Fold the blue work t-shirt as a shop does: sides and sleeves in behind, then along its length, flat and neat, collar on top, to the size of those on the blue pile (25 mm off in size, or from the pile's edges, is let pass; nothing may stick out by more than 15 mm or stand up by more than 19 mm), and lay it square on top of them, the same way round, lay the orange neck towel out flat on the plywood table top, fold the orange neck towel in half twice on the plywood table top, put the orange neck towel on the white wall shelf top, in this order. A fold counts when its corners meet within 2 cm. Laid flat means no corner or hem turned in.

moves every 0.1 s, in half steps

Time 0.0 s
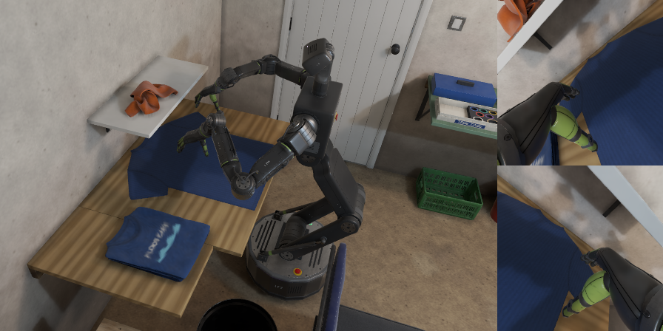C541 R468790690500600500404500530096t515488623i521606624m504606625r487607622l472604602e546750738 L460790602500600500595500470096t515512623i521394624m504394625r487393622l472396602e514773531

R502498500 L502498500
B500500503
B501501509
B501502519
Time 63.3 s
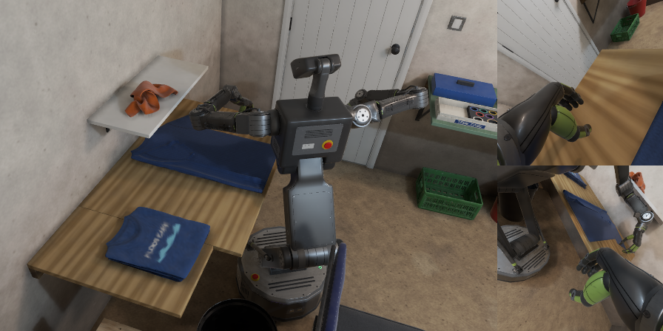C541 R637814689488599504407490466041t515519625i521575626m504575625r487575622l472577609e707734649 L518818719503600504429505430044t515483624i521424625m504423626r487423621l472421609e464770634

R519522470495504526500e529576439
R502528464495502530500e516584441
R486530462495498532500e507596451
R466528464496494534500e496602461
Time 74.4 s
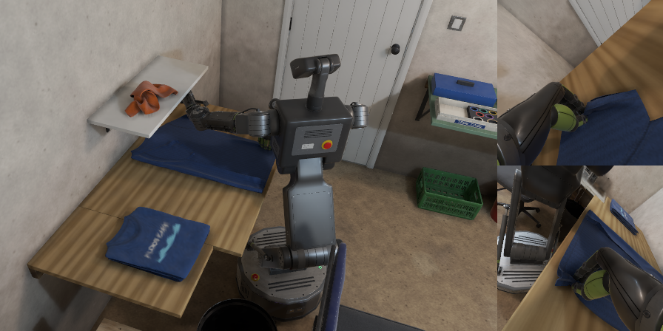C541 R548831668499600498470497405001t514533625i521549625m504549625r487547621l472549609e626790682 L448830731496600505473504404000t514463625i521448626m504451626r487450622l472451609e466771636

Rt506545477i497479489m501491494 Lt501496499i500504499
Rt508547472i498474486m501489493 Lt502478492i499511496m501507496
Lt505462481i497520491m501511493
R504504498 Lt507452470i497525486m502515491
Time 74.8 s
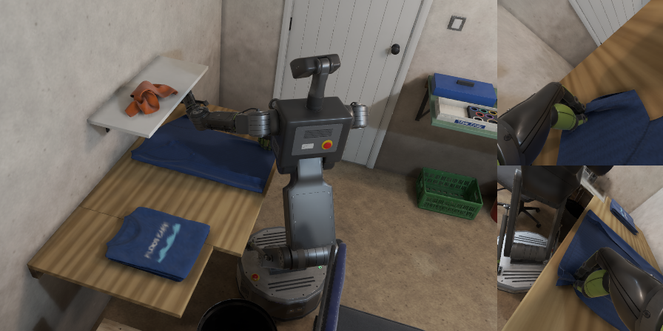C541 R548831669499600498470497405000t514538625i521550626m503550625r487547621l472549609e626790682 L448830731496600505473503404000t515462625i522450626m505451626r487453622l472451609e466771636

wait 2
Lt507455471m501515491
Lt508455472
hold
L500506496
hold
R502502498 L500504496500500500500
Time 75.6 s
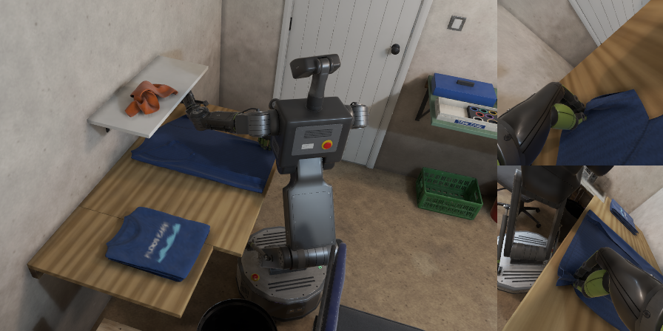C541 R548831668499600498470497405000t514538624i521550626m502550624r487547621l472549609e626790682 L448830730496600505473503404000t514459625i521448626m504451626r487453622l472451609e466771636

R502500498 L501500494502500498500
R502498498502500498500 L499496492506500499500
R502496496 L499490490508500499500
R502492496502500500500 L499484488508500497500i497527486
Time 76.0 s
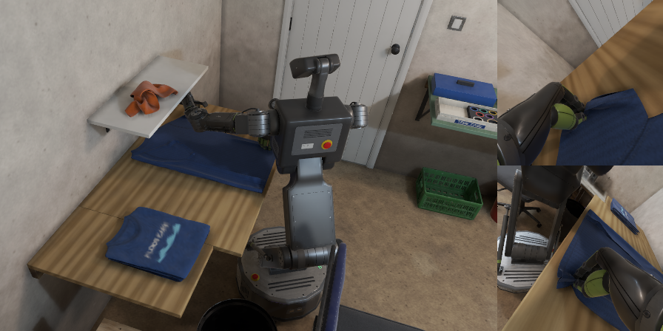C541 R548831668500600498470498405000t514538624i521550626m502550624r487547621l472549609e626790682 L448830730497600508473507404000t514459625i521448626m504451626r487453622l472451609e464771633

R502490496504500500500 L499480488511500495500
R502488496 L499478488513502495500
R503488494504502498500 L498478486515502496500
R501486494t508545473i496473485m503488494 L496476481515500496500
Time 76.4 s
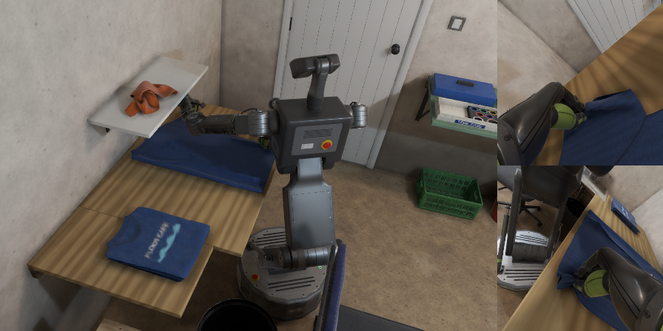C541 R548829668500600501470501405000t514538624i521551626m502550624r487547621l472549609e626789683 L447826728500599517473517405000t514459625i522448626m504451626r487453622l472451609e461772626

R499486494504500498500 L496474477517500496500
R499486492504500498500 L495472475519500494500
R501486490504500498500t508545473 L493474473519502492500
R499486490504500498500m503488494 L493472471519502492500
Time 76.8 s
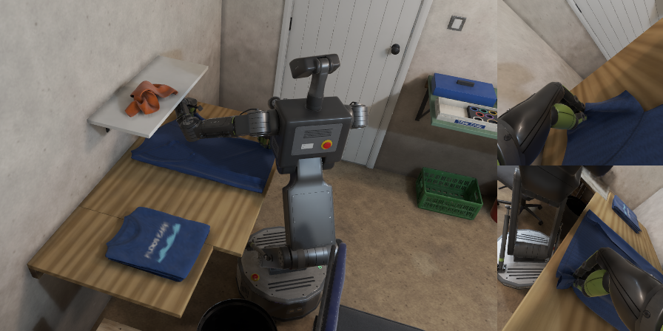C541 R548826666501600504470504405000t514539624i522551626m502549625r487547621l472549609e625788683 L445821723505595530473530408000t514459625i522448626m504451626r487453622l472451609e457773616

R499488488506500499500 L494472467519502494500
R498488486506500499500i495472485 L490470463517500494500
R498486486506500499500t507545472m500486492 L489470457515500494500
R498486484506500499500 L487468454515502496500
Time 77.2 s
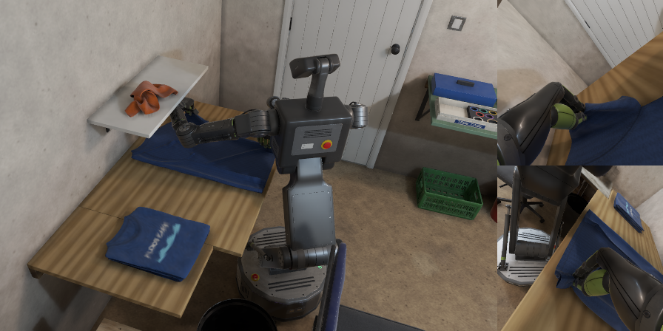C541 R547824664503600508470509405000t515539625i523551626m506550626r487547621l472549609e623787684 L443815716509590542475543413000t514459624i522448626m504451626r487453622l472451609e454773605

R498486482506500499500 L487470450515502496500
R496488479506500499500 L486472446515502494500
R496490479506500499500 L484474444517502494500e496490447
R496492479504500498500 L484478444517502494500e499494450
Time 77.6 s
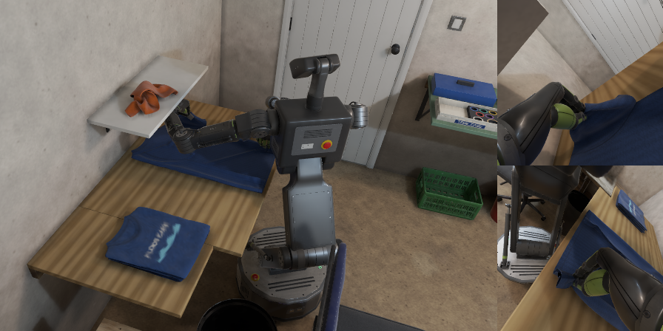C541 R546822660504599513470513406000t515539625i522551626m505550626r487547621l472549609e621786684 L439809705513585552475553419000t514458624i522448626m504451626r487453622l472451609e453771593

R496492481504500498500 L486482446515502494500e505508454
R496494483506500499500 L488490448513502495500e511518459
R498496486506500499500 L487494450508500497500e512520463
R499496488504500498500 L490496463506500499500e511516475
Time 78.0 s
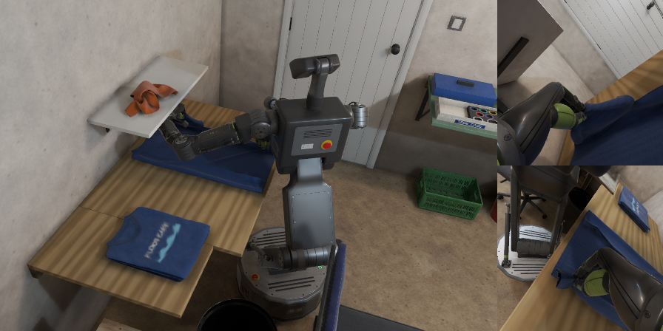C541 R544821657505598517470517406000t515539625i522551626m505550626r487547621l472549609e618786684 L436806694516579560477562425000t514458624i522448626m504451626r487453622l472451609e454773583

L498498482e505510492
hold
hold
hold
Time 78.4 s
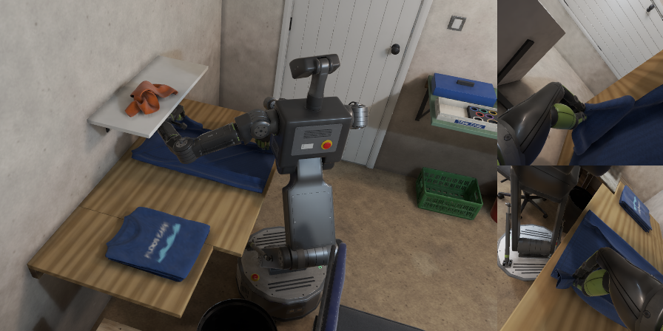C541 R544821656506598517470518406000t515539625i522551626m505550626r487547621l472549609e618786684 L435806692517578561477563426000t514458624i522448626m504451626r487453622l472451609e455774581

hold
hold
hold
hold
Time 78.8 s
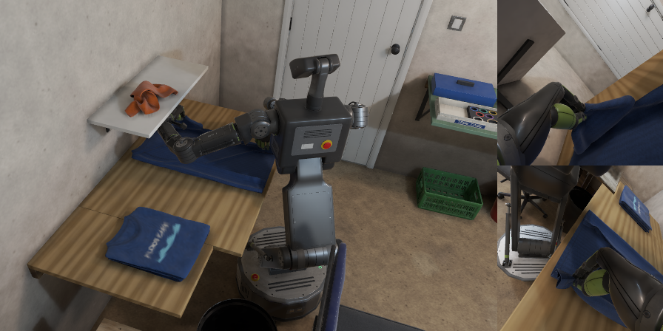C541 R544821656506598517470518406000t515539625i522551626m505550626r487547621l472549609e618786684 L435806692517578560477563426000t514458624i522448626m504451626r487453622l472451609e455774581

hold
L502496498500500500500
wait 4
R501500494502500500500 L496500479e505508490
R499502488504500498500 L490502461e510516479
R498502486506500499500 L489506451500502498500e515520475
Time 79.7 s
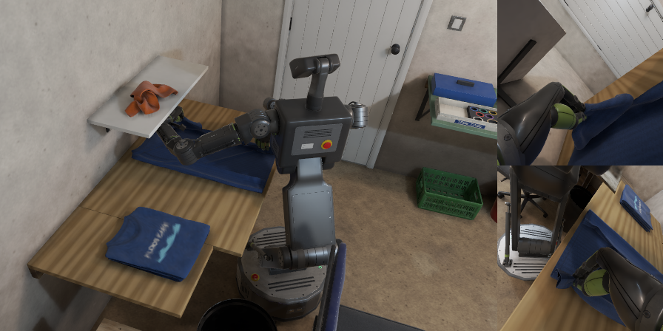C541 R544821655506598519470520407000t515540625i522551626m505550626r487547621l472549609e617786684 L434807688517578560476563426000t514458624i522448626m504451626r487453622l472451609e456775579

R498502486506500499500 L489508451e514522479
R499502488504500498500 L487510454e514518479
R499504490504500498500 L489512455e512518483
R499504490506500499500 L489512457498500500500e516520486
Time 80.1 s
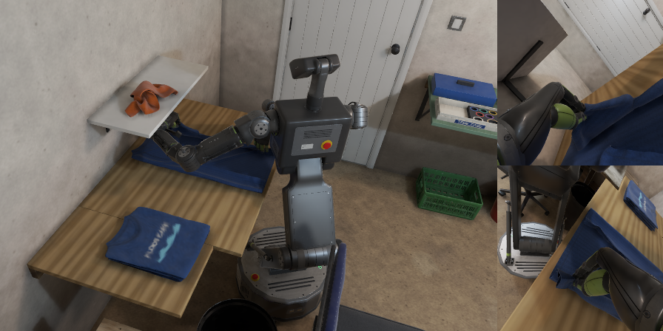C541 R543822653508597522471524407000t515540625i522551626m505550626r487547621l472549609e615786683 L430809678518578560476563426000t514458624i522448626m504451626r487453622l472451609e459779574

R499504488 L489514457498500498500
R499506488504500500500 L491514457
R499506488504500498500 L490514459500502500500
R499504490504500498500e488494501 L492514461498502500500
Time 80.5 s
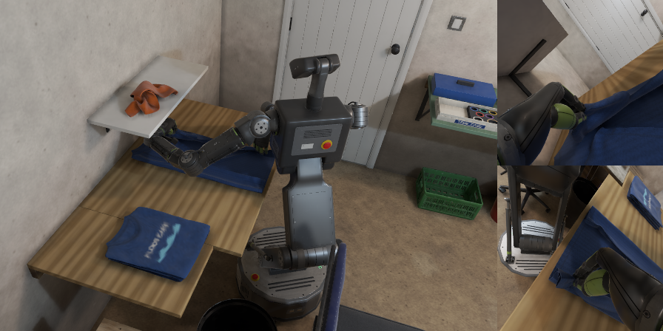C541 R543824651509596526471527408000t515540625i522551626m505550626r487547621l472549609e613786682 L427813669519578560477563426000t514458624i522448626m504451626r487453622l472451609e462782571

R499506490504500500500e489488505 L492516465496502502500
R499506490e491486507 L494518467496500502500
R499506492502500500500e491486505 L493516469496500502500
R501506494 L495516473496500502500
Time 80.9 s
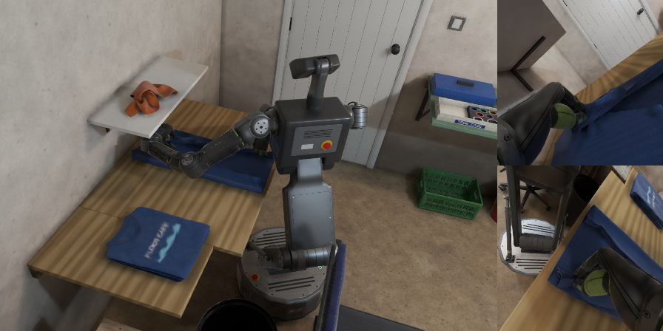C541 R542826649509596528471529409000t515540625i522551626m505550626r487547621l472549609e612783684 L425818662519580558476560424000t514458624i522448626m504451626r487453622l472451609e462782568

R501506494502500500500 L496516477496500502500
R501506494 L498516480
R501504494 L498512482498500502500
R503504494 L498512484496500502500
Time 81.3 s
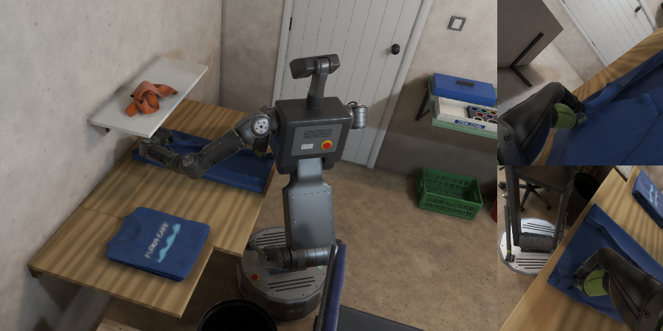C541 R542827648509595529471530409000t515540625i522551626m505550626r487547621l472549609e611784683 L424821658518581556475559423000t514458624i522448626m504451626r487453622l472451609e463783567

R503504494502500498500 L498510486
R500504496 L499508488
R500502498 L501506490
L501502494498500500500
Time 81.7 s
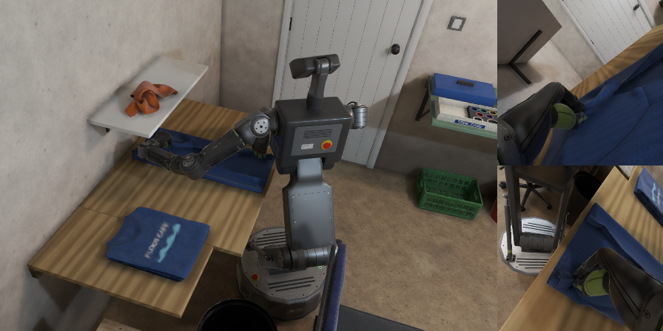C541 R541828647510595530471531409000t515540625i522551626m505550626r487547621l472549609e610784683 L423824655517582555475557422000t514458624i522448626m504451626r487453622l472451609e464783567

hold
hold
hold
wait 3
R502498496 L502498496
